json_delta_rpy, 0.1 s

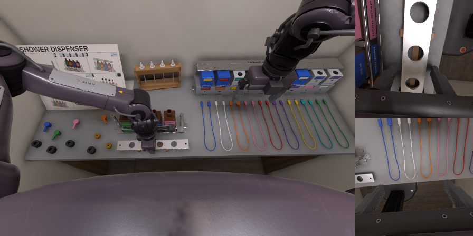R 414 -253 268, 0 0 -100, 0 -100 0, 110. L 350 103 27, 0 0 -100, -100 -1 0, 62. Base. Camera 121 -2 678, 48 -1 -88, -1 -100 0

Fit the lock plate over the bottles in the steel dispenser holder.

{"left": {"position": {"x": -0.1, "y": 0.4, "z": 0.3}, "grip": 0.49}}
